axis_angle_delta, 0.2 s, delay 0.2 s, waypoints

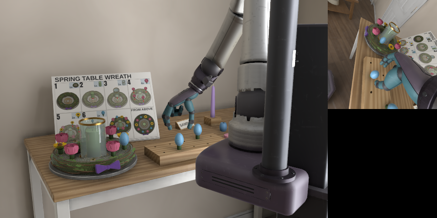R 403 -110 923, 0 0 -100, 76 65 0, 53, tips 15 13 124, 24 81 125, 6 81 126, -10 40 66, -21 39 60. Base. Camera -348 844 1273, 64 -74 -23, -76 -65 -1

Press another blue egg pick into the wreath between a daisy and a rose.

position: 0.2 0.1 -3.6; gripper: 3.8; thumb: 0.0 0.8 0.0; index: 0.0 -0.9 0.0; middle: 0.0 -0.9 0.0; ring: 0.0 0.0 -0.1; little: 0.0 0.0 0.0
base: -0.1 0.0 0.0
